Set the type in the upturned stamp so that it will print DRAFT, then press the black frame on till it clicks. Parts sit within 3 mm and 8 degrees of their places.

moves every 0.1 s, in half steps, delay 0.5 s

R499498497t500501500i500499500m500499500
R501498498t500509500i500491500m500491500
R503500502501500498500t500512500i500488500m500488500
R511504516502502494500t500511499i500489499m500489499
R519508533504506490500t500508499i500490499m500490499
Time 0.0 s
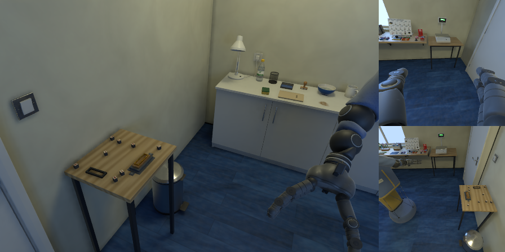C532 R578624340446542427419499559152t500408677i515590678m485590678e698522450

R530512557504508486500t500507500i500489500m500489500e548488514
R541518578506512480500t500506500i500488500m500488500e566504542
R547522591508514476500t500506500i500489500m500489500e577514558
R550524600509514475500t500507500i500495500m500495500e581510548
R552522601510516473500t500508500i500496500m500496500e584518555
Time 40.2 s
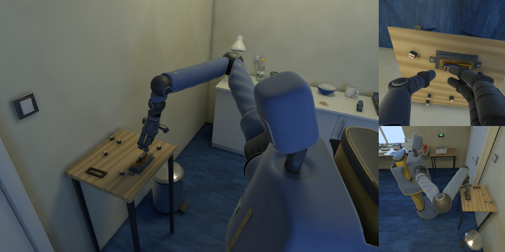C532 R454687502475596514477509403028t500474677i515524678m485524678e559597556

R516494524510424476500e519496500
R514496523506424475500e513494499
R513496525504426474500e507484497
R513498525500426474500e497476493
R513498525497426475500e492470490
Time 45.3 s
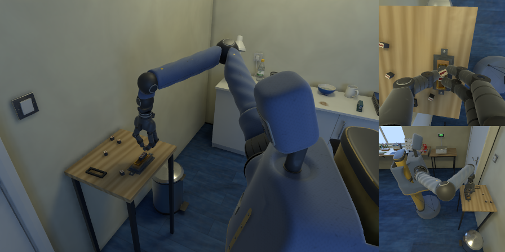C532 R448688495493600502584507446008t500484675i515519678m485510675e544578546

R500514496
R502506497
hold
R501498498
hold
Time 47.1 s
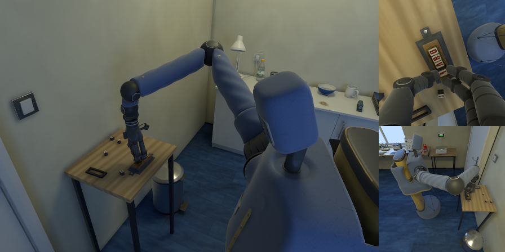C532 R442697488505599490562489422008t500484675i515518678m485510675e531580543

hold
R502500501
hold
hold
hold
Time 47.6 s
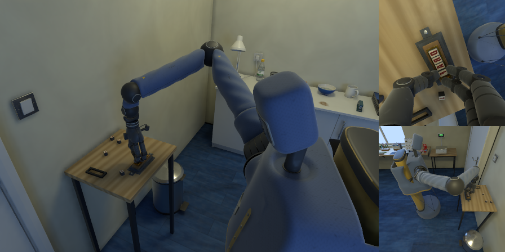C532 R442699488505599490561489422008t500484675i515518678m485510675e531581543

Rt500503499i500494498
Rt500499500i500499500
Rt500498500i500501500m500502500
Rt500497500i500503500m500503500
Rm500503500
hold
R502494497t500495500i500504500m500508501
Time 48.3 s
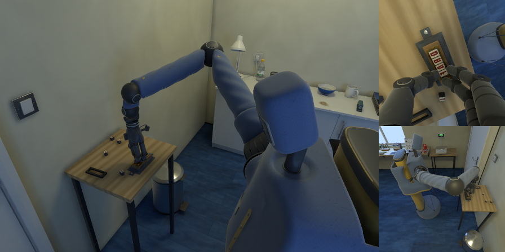C532 R442699488505599490561489422008t500484675i515519678m485510675e531581544

R502490497t500494501i500502500m500510502
R502480497501498503500m500509502
R500464496504492505500t500497501m500506502
R500454493508482510500
R496452488513466517500e518474495
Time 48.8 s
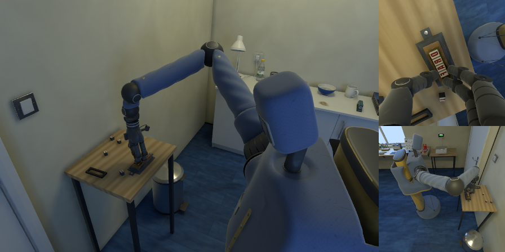C532 R442699489505599490561489422014t500481675i515522678m485513675e531581544

R495462485518450521500t500499500m500501500e516472493
R493478481522436521500e510480495
R490490482523428519500e507490497
R490496482524424518500e504510505
R490498482526422514500e501528513
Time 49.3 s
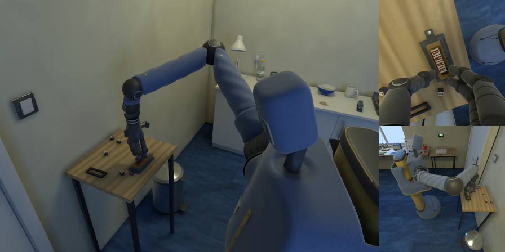C532 R442692488502600493567494426026t500475677i515524678m485523678e533578543

R490498482527422510500e497522508
R488498481527424505500e494504501
R488496481525424502500e495496497
R488498481522424495500
R486496482519424488500
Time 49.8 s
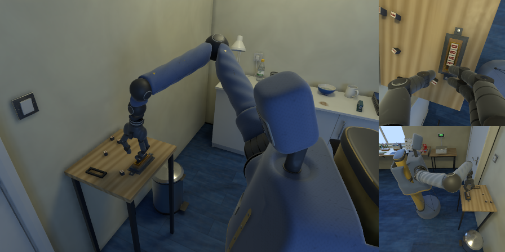C532 R439687484480597509597521488028t500474677i515524678m485524678e535575542

R485496483518424483500e476490485
R485498483518424478500e468482480
R485496483515422476500e462480474
R483496482513422472500e455478470
R483500482511424471500e447480464
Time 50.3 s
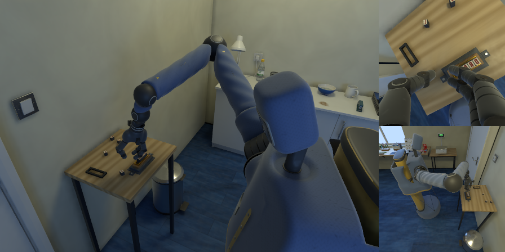C532 R435687479471595512578516561028t500474677i515524678m485524678e532573541

R483510482510428473500e439480457
R485518486506438475500
R490526489504452479500
R495530492503468483500
R497528493502482489500
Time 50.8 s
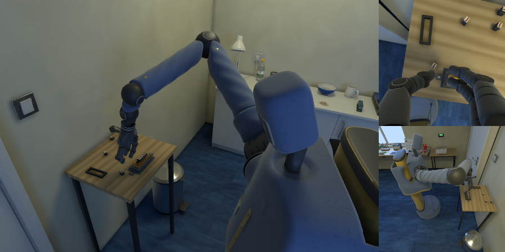C532 R430688475485598509516494598028t500474677i515524678m485524678e520566532

R499520494500492496500
R501508498
R503502499
hold
hold
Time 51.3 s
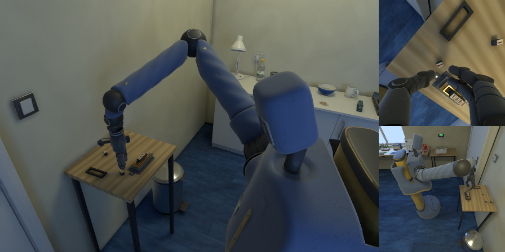C532 R427695473501599510469491594028t500474677i515524678m485524678e506565523

hold
hold
hold
R502500497
R500504496
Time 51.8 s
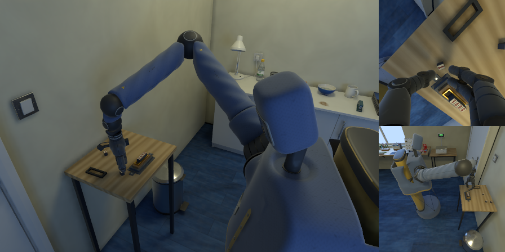C532 R427697472502599510466491594028t500474677i515524678m485524678e505566523

R500514496501500498500
R500522496e485526505
R500526496t500503499i500498499m500498499e486532510
R501526498t500503500i500497500m500497500
R503516499t500504500i500496500m500496500
R504506498t500504501m500496501
Rt500504500i500496500m500496500
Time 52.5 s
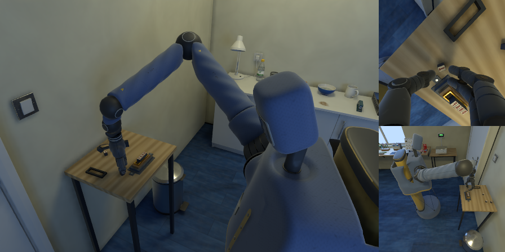C532 R427701472503599510466491594028t500474677i515524678m485524678e503568523

R501498498t500505500i500496500m500495500
Ri500496500
Rt500501500i500501500m500499500
Rt500503498i500498499m500498499
Rt500507497i500495498m500496498
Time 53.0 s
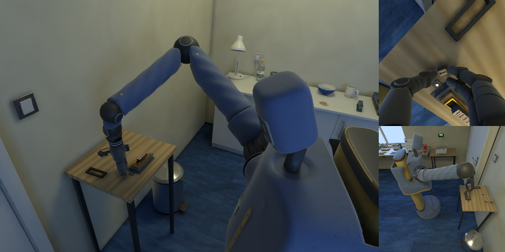C532 R427705472503599510466491594018t500480677i515520678m485520678e501571524

Rt500508496i500492497m500495497
Rt500507497m500496498
Ri500491497m500497499
R502492497t500506498
R502484497501500503500
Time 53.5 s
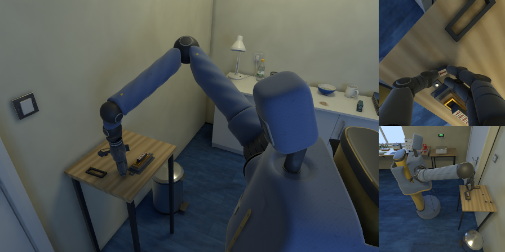C532 R427705472502599510466491594012t500483676i515519678m485515677e501572524

R503468499501504506500
R504450500499514509500
R508436503498528515500
R513434506496544521500e564492533
R515446507494560525500e567502540
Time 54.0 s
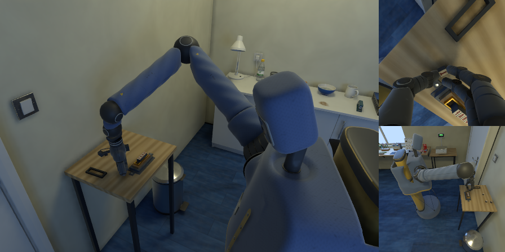C532 R427704472502599510467491594008t500484675i515519678m485511675e502571524

R516464508490570527500e563516542
R516482508489574529500e557526541
R516492508487576528500e548530537
R516498508485578524500e539530532
R516498508483578523500e533526526
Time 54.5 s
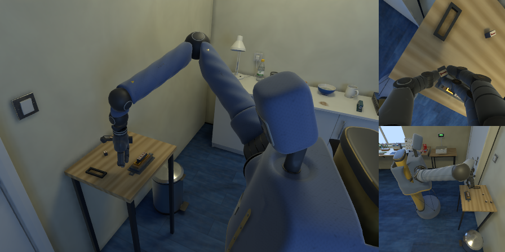C532 R429689473489599509502491600008t500484675i515519678m485510675e517568531

R516498508482576517500e527522521
R514496509480576513500e520518517
R514498509477576507500e515516514
R514498509476576501500e513514513
R512496510474576496500e509512508
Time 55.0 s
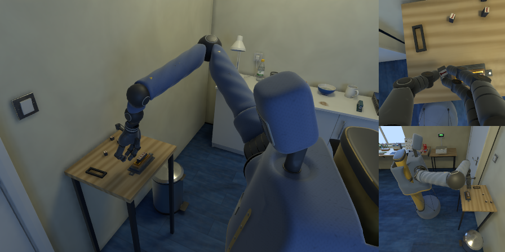C532 R433687476472595511568512572008t500484675i515519678m485510675e529574540

R511496509474578493500e506514509
R510496511472578487500i500490496e504518509
R510498511473576483500e504516509
R510504511474574481500e502518508
R508510510477568481500e499522509
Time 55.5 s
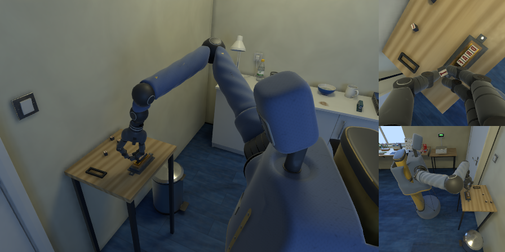C532 R437687480476597510597524505008t500484675i515519678m485510675e533577543

R506518509483552482500
R506526506486534484500
R504526500491520487500
R501522498495508492500
R499512497498502499500
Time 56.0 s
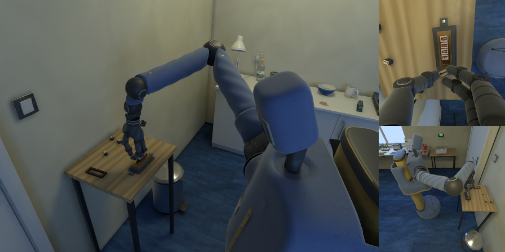C532 R439689483494600496576502436008t500484675i515519677m485510675e533581544

R501504498
hold
R501498498
hold
hold
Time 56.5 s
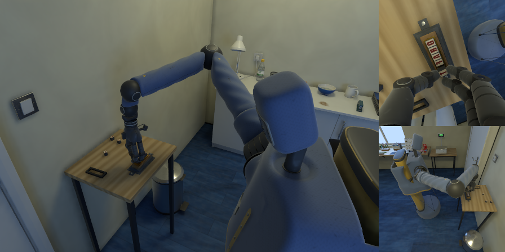C532 R440696483502599489563490423008t500484675i515519677m485510675e530586545

hold
R503498499503502495500t500505499
R503498499507504493500
R501498498507506493500
R503498499506504494500
R502500501508502495500
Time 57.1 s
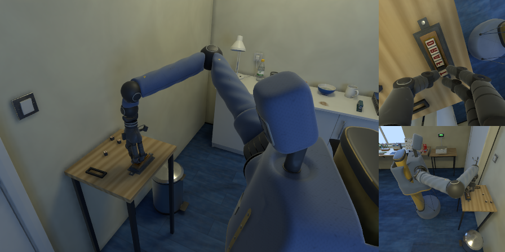C532 R440696484502599489563490423008t500484675i515519677m485510675e531586545

R503500499508500495500t500507497i500490497m500499500
R501502498
R501504498
R503506499497500501500
R504504500493500503500
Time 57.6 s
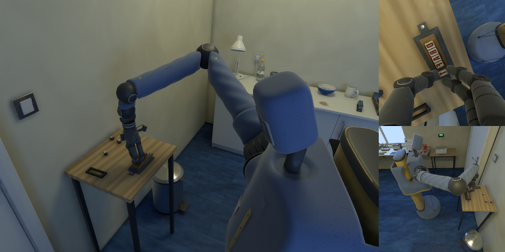C532 R440696484507600494560491420009t500483676i515518677m485510675e525583542

R503502502492500505500
R503502499492500505500e524514515
R501502498493500503500
R501500498496500502500
hold
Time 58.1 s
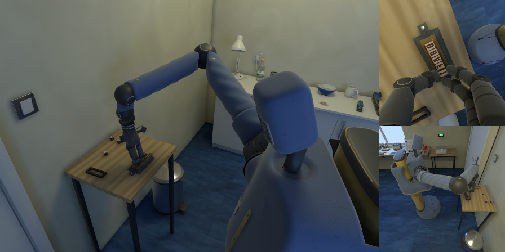C532 R440698484508600495560491421008t500484676i515519677m485510675e523583542

hold
Rt500503499i500494498
Rt500499500i500499500
Rt500498500i500501500m500502500
Rt500497500i500503500m500503500
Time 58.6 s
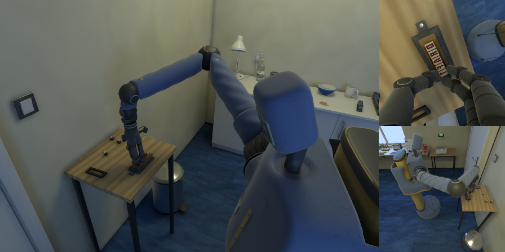C532 R441699485505599489560488421008t500484676i515519678m485510675e528586545

Rm500504500
hold
Rt500499500
Ri500498500
R501494498t500495500i500502500m500507501
R501492498t500494500m500509502
